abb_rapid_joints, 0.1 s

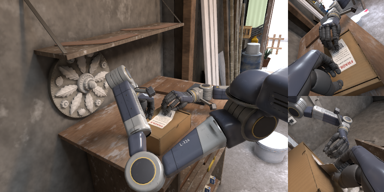R joints 4 61 -74 63 -31 42 74, 466 242 99, 5 82 -57, -26 56 79, 0, tips 15 43 123, 22 52 125, 3 54 125, -12 53 120, -27 51 109. L joints 79 72 -57 92 101 -97 -45, 418 360 129, 1 -2 -100, -53 85 -2, 14, tips 15 -33 124, 21 -61 125, 4 -61 125, -13 -62 122, -27 -64 109. Torso joints 503. Base. Camera -240 627 559, 84 -33 -42, -39 -92 -6
T_ROB_R: MoveAbsJ [3.8,60.9,-73.7,62.8,-30.7,41.7,74.0], vmax, fine, tool0;
T_ROB_R: g_MoveTo 0.0;
T_ROB_R: Set_thumb [15.0,42.7,123.4];
T_ROB_R: Set_index [21.9,52.4,124.8];
T_ROB_R: Set_middle [3.5,54.0,124.6];
T_ROB_R: Set_ring [-12.2,53.4,120.4];
T_ROB_R: Set_little [-27.4,51.3,109.0];
T_ROB_L: MoveAbsJ [79.3,72.1,-56.9,91.9,101.2,-97.3,-45.5], vmax, fine, tool0;
T_ROB_L: g_MoveTo 13.6;
T_ROB_L: Set_thumb [15.0,-32.5,124.2];
T_ROB_L: Set_index [20.9,-60.9,125.5];
T_ROB_L: Set_middle [3.8,-61.3,125.3];
T_ROB_L: Set_ring [-12.8,-61.8,121.9];
T_ROB_L: Set_little [-27.4,-63.9,109.2];
Set_torso [502.6];
Set_base [0.0,0.0,0.0];

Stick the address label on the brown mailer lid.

T_ROB_R: MoveAbsJ [3.7,61.0,-73.9,62.8,-30.8,41.6,74.3], vmax, fine, tool0;
T_ROB_R: Set_thumb [17.2,58.1,117.1];
T_ROB_R: Set_index [20.2,40.4,119.3];
T_ROB_R: Set_middle [4.3,49.9,122.5];
T_ROB_R: Set_ring [-12.1,52.5,120.1];
T_ROB_R: Set_little [-27.3,51.7,109.0];
T_ROB_L: MoveAbsJ [76.3,69.6,-59.6,94.0,97.7,-93.0,-42.9], vmax, fine, tool0;
T_ROB_L: g_MoveTo 13.5;
T_ROB_L: Set_thumb [15.0,-32.5,124.9];
T_ROB_L: Set_index [20.8,-60.8,125.8];
T_ROB_L: Set_middle [3.8,-61.4,125.3];
T_ROB_L: Set_little [-27.3,-63.8,109.2];
Set_base [-0.1,0.0,0.0];
